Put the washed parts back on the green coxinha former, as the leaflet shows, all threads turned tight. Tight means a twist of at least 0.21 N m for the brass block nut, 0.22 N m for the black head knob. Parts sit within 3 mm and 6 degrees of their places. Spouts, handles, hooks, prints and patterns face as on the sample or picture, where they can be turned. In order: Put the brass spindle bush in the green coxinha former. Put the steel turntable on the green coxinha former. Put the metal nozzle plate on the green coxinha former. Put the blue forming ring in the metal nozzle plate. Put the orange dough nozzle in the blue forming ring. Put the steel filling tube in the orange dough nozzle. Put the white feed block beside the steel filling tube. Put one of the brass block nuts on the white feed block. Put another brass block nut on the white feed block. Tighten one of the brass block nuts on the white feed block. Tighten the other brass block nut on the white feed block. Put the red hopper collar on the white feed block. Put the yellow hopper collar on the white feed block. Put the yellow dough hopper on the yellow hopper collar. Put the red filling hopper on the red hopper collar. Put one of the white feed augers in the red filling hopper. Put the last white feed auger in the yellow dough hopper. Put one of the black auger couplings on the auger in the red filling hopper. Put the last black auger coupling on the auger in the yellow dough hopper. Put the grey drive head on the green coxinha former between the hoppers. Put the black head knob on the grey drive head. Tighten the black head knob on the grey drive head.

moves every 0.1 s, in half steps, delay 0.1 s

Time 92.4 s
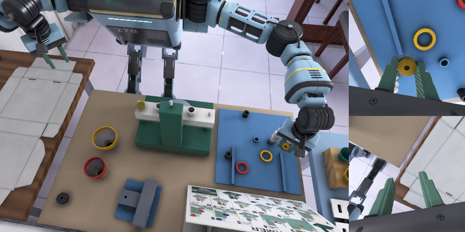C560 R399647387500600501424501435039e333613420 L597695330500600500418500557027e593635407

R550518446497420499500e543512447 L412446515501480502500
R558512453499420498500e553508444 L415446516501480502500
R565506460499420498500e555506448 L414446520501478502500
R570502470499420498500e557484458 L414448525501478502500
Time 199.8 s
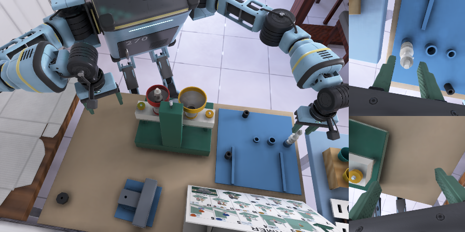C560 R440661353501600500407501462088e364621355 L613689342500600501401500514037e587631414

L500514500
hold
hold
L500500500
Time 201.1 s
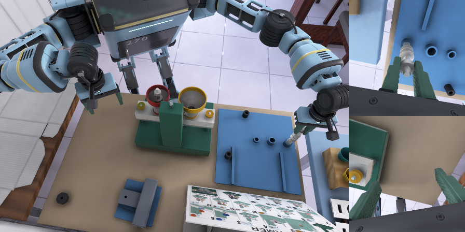C560 R440661353501600500407501462088e364621355 L613686342500600500401500514021e587630414

L475402503
L460404505
L444410508
L432418510
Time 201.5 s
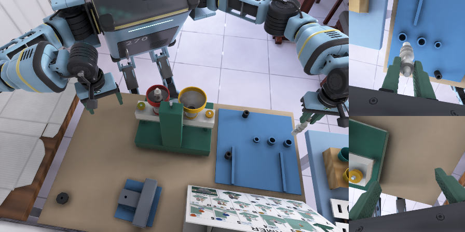C560 R440661353501600500407501462088e364621355 L608666343500600500401500514021e588619416

L421428511e503462516
L415438511e500462513
L408444512e495466509
L407448513e492474502
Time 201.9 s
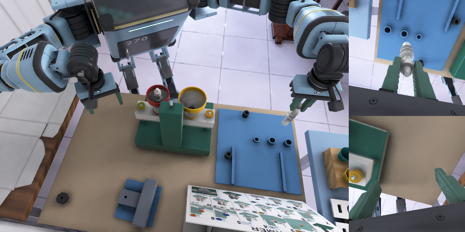C560 R440661353501600500407501462088e364621355 L592650345500600500401500514021e588611420

L405450514e488474499
L405452514e485472496
L405454514e479468492
L403454515
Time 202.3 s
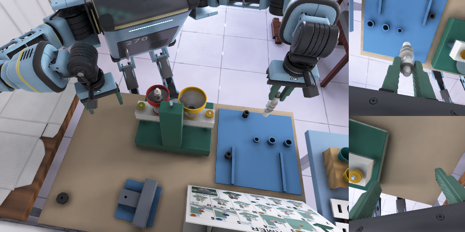C560 R440661353501600500407501462088e364621355 L572639347501600500401500514021e586605420

L403454515
L403456515
L403460515
L399464516
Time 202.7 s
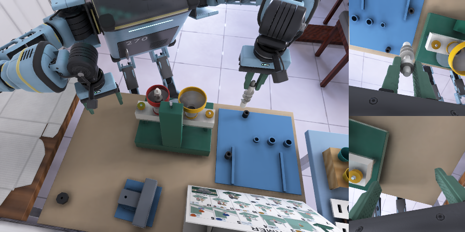C560 R440661353501600500407501462088e364621355 L551629350501600501401500514021e580599417

L399468514e456470481
L397476515e451468481
L399498514
L407522515
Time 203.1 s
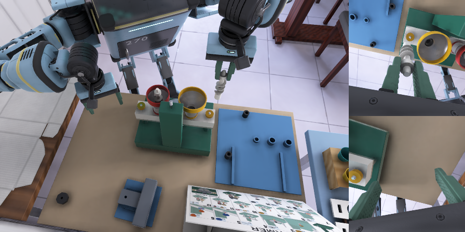C560 R440661353501600500407501462088e364621355 L529622353501600501401501514021e571592412

L432550510
L457570507
L479570503
L492556502e508520494
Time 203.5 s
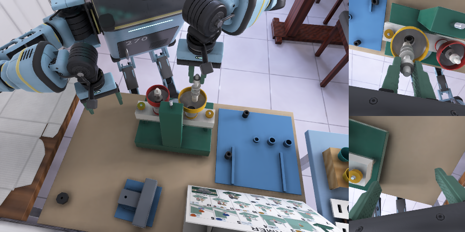C560 R440662353501600500407501462088e364621355 L514632355501600501401501514021e566595408

L497532499
L500510500500502500500
hold
hold
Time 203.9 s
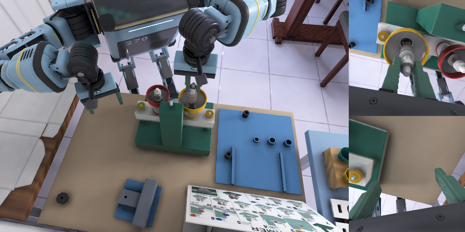C560 R440661353501600500407501462088e364621355 L512640356500600501401500515021e568598407

hold
L502504499
L502508499
L500512500
L500512500
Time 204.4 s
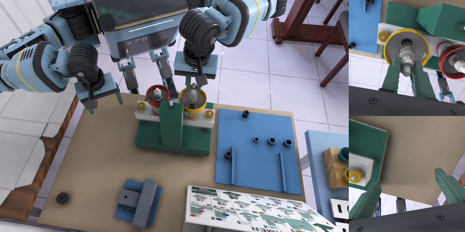C560 R440661353501600500407501462088e364621355 L513640356501600501401500515021e568599407

L500512500
L500510500
L500510500
L500512500
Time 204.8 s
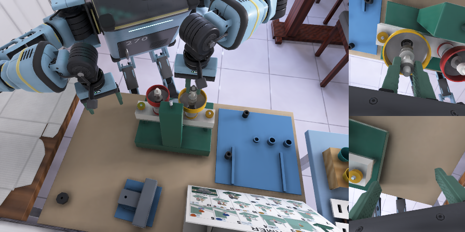C560 R440661353501600500407501462088e364621355 L513643356501600501401500515021e568600407

L500512500
L500510500
L500510500
L500512500
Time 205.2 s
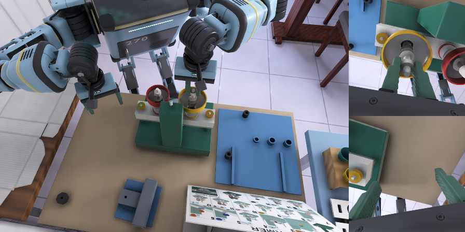C560 R440661353501600500407501462088e364621355 L513645356501600501401500515021e569601406

L500512500
L500512500
L500512500
L500510500
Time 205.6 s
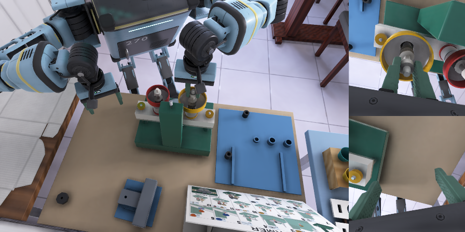C560 R440661353501600500407501462088e364621355 L513648356501600501401500515021e569603406

L500510500
L500512500
L500512500
L500510500
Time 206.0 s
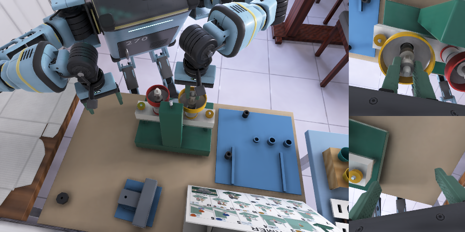C560 R440661353501600500407501462088e364621355 L513650356501600501401500515021e570604406

L500510500
L500512500
hold
L500500500
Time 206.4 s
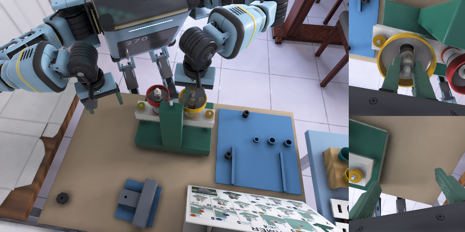C560 R440661353501600500407501462088e364621355 L513652356501600501401500515021e570605406

hold
hold
hold
hold
hold
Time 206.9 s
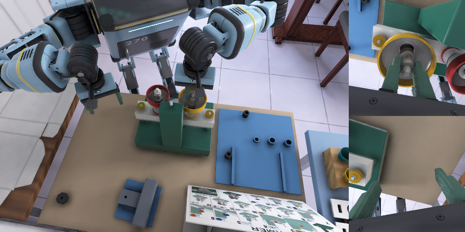C560 R440661353501600500407501462088e364621355 L513652356501600501401500515021e570605406

L500500500500498500519
hold
hold
hold
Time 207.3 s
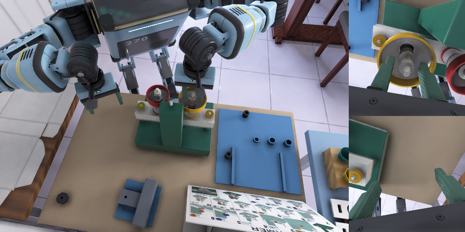C560 R440661353501600500407501462088e364621355 L513652356501600501401500514040e570605406

L500484500
L500456500
L516442506
L546444518
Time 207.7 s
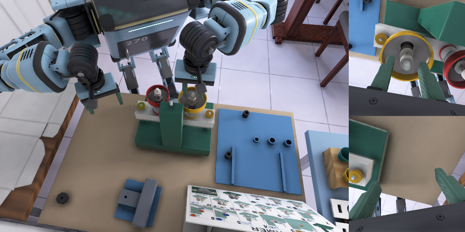C560 R440661353501600500407501462088e364621355 L513646356501600501401500514040e570603406

L576468526e554490545
L594500531e570506555
L595532533e571526553
L586560528e568540552
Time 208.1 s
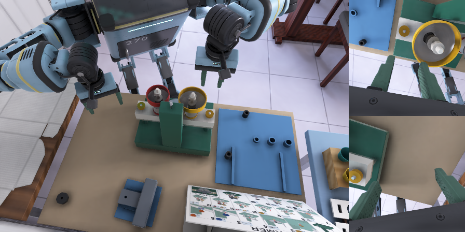C560 R440662353501600500407501462088e364621355 L529642362500600500401500514040e579601415

L575576522
L567586520
L560590520
L559592519
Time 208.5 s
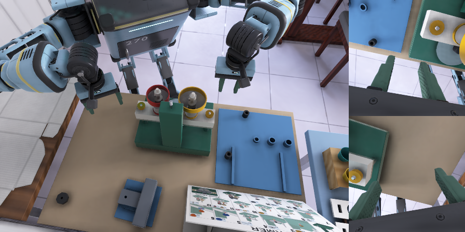C560 R440661353501600500407501462088e364621355 L545658367500600501401500514040e592611425

L559592519e536544543
L561590518e531538543
L562588519e528540545
L565586520e525540544
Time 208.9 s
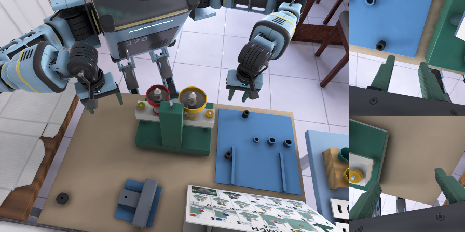C560 R440662353501600500407501462088e364622355 L558678371500600501401500514040e600621434

L565586520e524540546
L562586519e519538540
L552576517e513530532
L541564512
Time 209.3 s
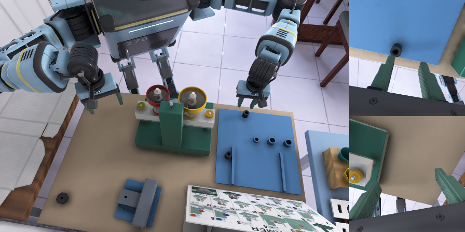C560 R440662353501600500407501462088e364622355 L571696376500600501401500514040e605629443

L526546508
L511522504500500500500
L503504501
hold
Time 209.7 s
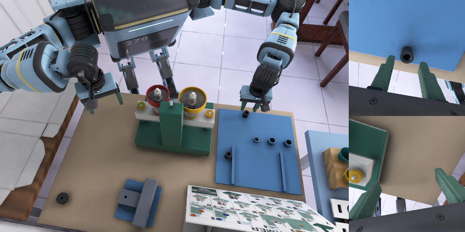C560 R440662353501600500407501462088e364621355 L576704377500600501401500514040e606633446

hold
L499524498
L499546498
L500550500
L500538500
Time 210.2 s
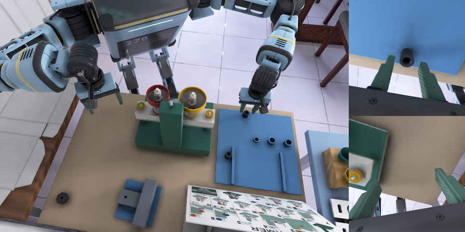C560 R440661353501600500407501462088e364621355 L576709377500600501401500514040e605635445

L500522500
hold
hold
hold
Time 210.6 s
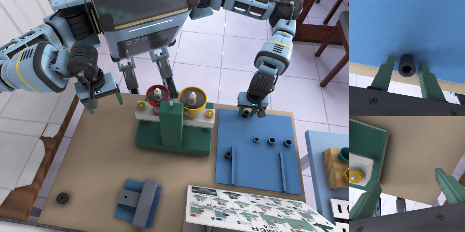C560 R440661353501600500407501462088e364621355 L576714377500600501401500514040e605638445

L500500500498500501460
hold
L500500500500500500500
hold
L499488498
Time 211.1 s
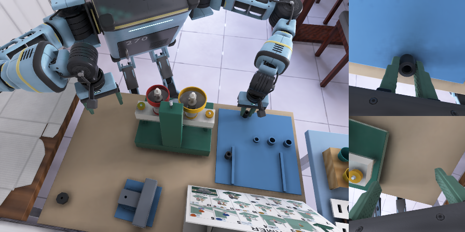C560 R440661353501600500407501462088e364621355 L576715377500600500401500514024e605638445

L500464500
L490442502
L472430506
L454426510
